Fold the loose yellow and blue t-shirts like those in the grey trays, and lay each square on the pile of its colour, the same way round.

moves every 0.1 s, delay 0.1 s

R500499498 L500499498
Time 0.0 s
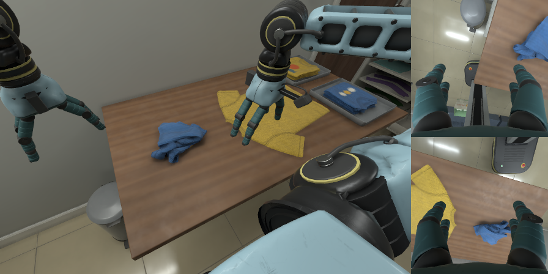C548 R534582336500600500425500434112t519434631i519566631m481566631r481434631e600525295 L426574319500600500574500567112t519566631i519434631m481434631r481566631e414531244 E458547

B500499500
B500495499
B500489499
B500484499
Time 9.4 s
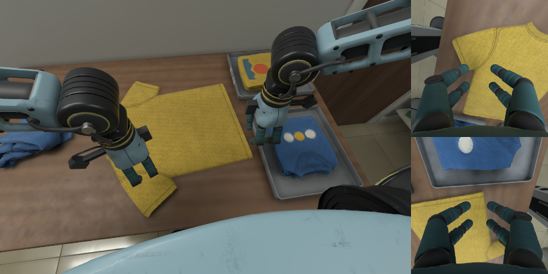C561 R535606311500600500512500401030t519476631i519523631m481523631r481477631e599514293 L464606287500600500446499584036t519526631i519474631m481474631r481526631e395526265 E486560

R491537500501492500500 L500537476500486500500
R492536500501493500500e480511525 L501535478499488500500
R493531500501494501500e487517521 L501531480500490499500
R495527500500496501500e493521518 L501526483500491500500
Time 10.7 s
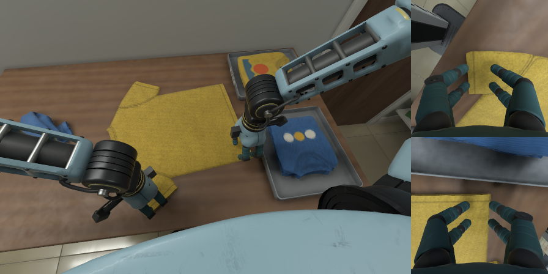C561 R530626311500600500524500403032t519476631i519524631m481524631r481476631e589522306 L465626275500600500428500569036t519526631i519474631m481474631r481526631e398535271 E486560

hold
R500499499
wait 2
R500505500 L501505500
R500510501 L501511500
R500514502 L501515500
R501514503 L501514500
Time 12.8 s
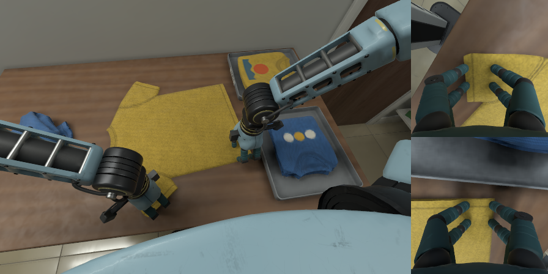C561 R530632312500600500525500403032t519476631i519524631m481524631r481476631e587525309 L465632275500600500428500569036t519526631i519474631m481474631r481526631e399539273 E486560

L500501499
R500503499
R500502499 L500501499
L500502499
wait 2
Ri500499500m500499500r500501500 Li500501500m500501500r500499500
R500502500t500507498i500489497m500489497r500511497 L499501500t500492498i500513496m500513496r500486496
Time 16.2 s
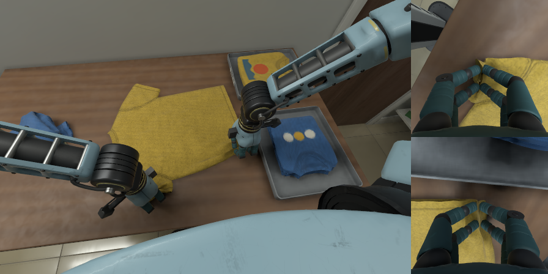C561 R530633315500600500525500403000t519490627i519507627m481509628r481492628e586526310 L463633278500600500428500569000t519510628i519495627m481492628r481508628e397539272 E486560

R500497501498500499500 L499489504500503500500
R500495501497500499500 L499484505500504500500
R500493501496500499500t500520490 L498480507500505500500r500469478
R500492501495500499500 L498477509500506500500
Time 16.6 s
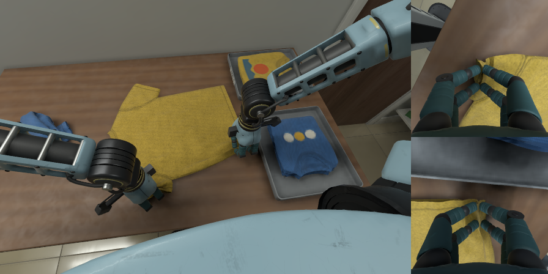C561 R530632315501600497525497403000t519490627i519507627m481509628r481492628e586526309 L462629279500600500431500572000t519510628i519495627m481493628r481508628e396536270 E486560

R500492502494500499500i500471480r500530479 L497477512498509499500
R500493503493500498500t500520489m500468478 L496477515497511499500
R499494504493500498500 L495479519496512498500
R499495504493500498500r500531479 L495480521495513497500
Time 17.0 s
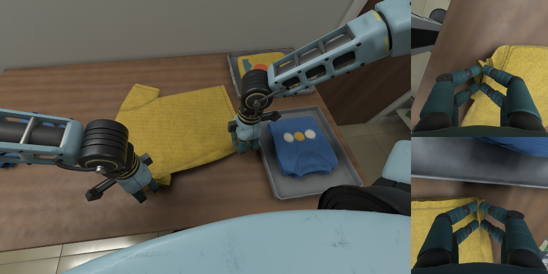C561 R530630316502599490524490404000t519491628i519507627m481509628r481492628e586526309 L461621284501600498439502579000t519510628i519495627m481493628r481508628e394533267 E486560

R499495505493500498500 L494481522494514497500
R500495505492500498500 L494482523493515497500
R500496505492500498500i500470479 L494484524493515497500
R499496505492500498500 L495487524493515497500
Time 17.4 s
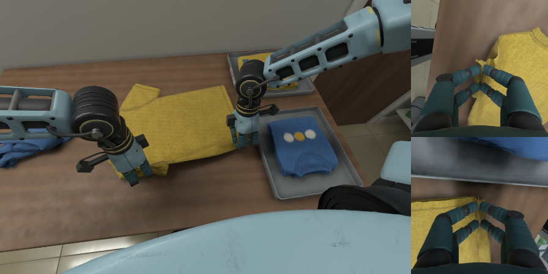C561 R530628318505598481524480405000t519491628i519507627m481509628r481492628e585528310 L459615292503599490453511588000t519510628i519495627m481493628r481508628e394533266 E486560

R499497505492500498500 L495491524494514497500
R499498505492500498500 L495494523494514496500
R499499505492500498500 L494498522495514496500
R499500504492500498500 L494501521495514495500
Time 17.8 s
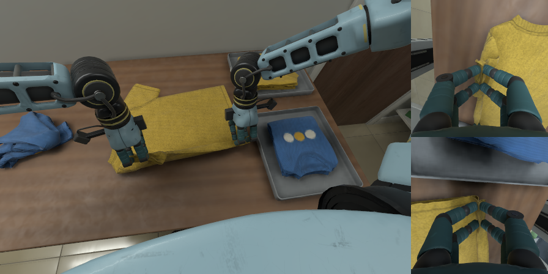C561 R529627320507596471523471407000t519491628i519507628m481509629r481492628e583530312 L457611300505598481469520593000t519510628i519495627m481493628r481508628e395535269 E486560

R498500505492500498500 L495504521495514494500
R498500504492500498500e486504506 L495506521495514494500i500528480
R499499504493500498500t500520489e485501505 L495509520494514494500e512511514
R500499502495500499500e487499504 L495511520495514494500
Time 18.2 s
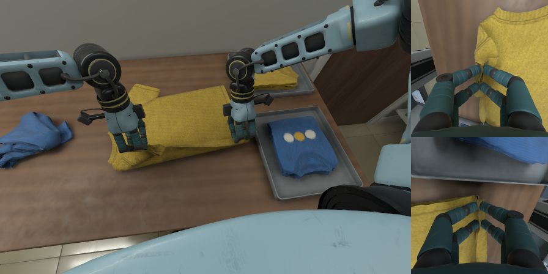C561 R529627321510592462523461411000t519491628i519507628m481509629r481493628e579531314 L456613308508596473487528595000t519510628i519495627m481493628r481508628e399539272 E486560

L495512521495514494500
L495512520495513495500
L497508513497509496500
L499504506
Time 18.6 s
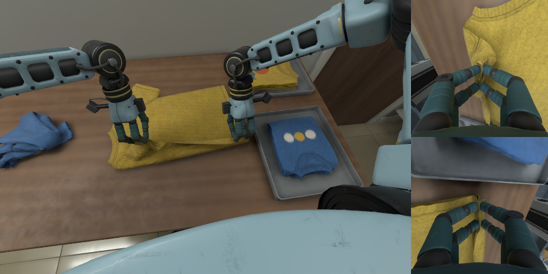C561 R529627322510591459522458412000t519491628i519507628m481509629r481493628e577531314 L454617315509593464505535593000t519510628i519495627m481493628r481508628e404543277 E486560

hold
R500499499499500500500
hold
hold
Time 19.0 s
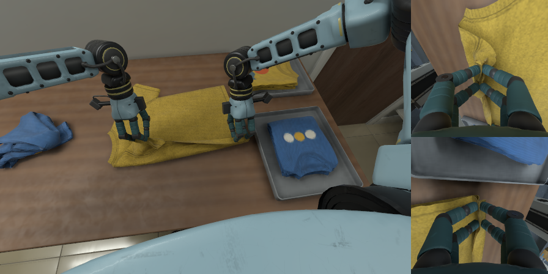C561 R529627322510591459522457412000t519491628i519507628m481509629r481493628e577531314 L454618316510593464508535593000t519510628i519495627m481493628r481508628e404544277 E486560

hold
R500500498
R500500497 L500499497 B502500500
R501499495 L500499495 B504500500
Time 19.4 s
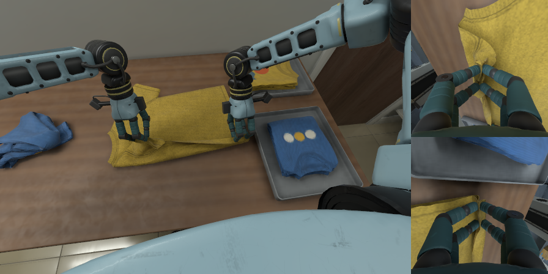C561 R529627322510590458522457412000t519491628i519507628m481509629r481493628e577531314 L454618316510593464507535593000t519510628i519495627m481493628r481508628e404543277 E486560

R502499494 L501500494 B505500500
R502500492 L502500492 B506500500
R503500489 L503500489 B508500500
R503499487 L503499487 B510500500
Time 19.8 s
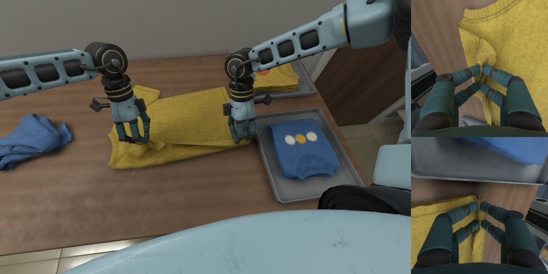C561 R530627319510590458522457412000t519491628i519507628m481509629r481493628e578531314 L454618313510593464507535593000t519510628i519495627m481493628r481508628e402543277 E486560

R503499487 L503500486 B512500500
R503500485 L503500485 B513500500
R504500483 L504500484 B513500500
R505499482 L504499482 B514500500
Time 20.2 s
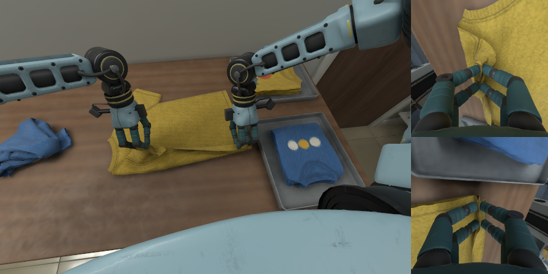C561 R531627314510590458522457412000t519491628i519507628m481509629r481493628e580529312 L456618308510593464507535593000t519510628i519495627m481493628r481508628e400543275 E486560

R505499481 L505499480 B515500500
R505499480 L505499479 B516500500
R505500480 L505500480 B516500500
R505500480 L505500480 B516500500
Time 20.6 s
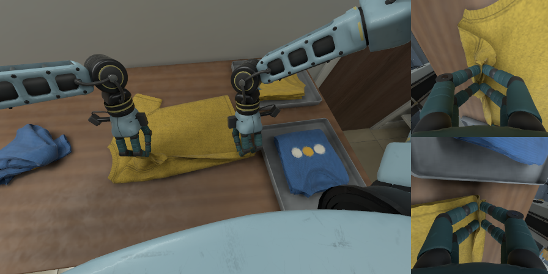C561 R533627308510590459522457412000t519491628i519507628m481509629r481493628e582528311 L457618302510593464507535593000t519510628i519495627m481493628r481508628e398542273 E486560

R505500479 L505500479 B516500500
R505499479 L504499479 B516500500
R505499480 L504499480 B516500500
R504499481 L505499481 B515500500
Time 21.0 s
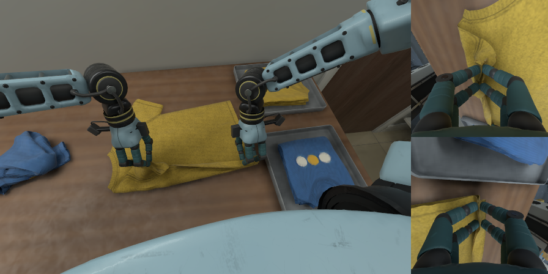C561 R534627301510590458522457412000t519491628i519507628m481509629r481493628e584526310 L459618295510593465507535593000t519510628i519495627m481493628r481508628e396541271 E486560

R504500482 L505500482 B514500500
R504500483e504500498 L504500482 B513500500
R504499483e504501498 L504500483 B513500500
R504499485e504501498 L503499485 B511500500
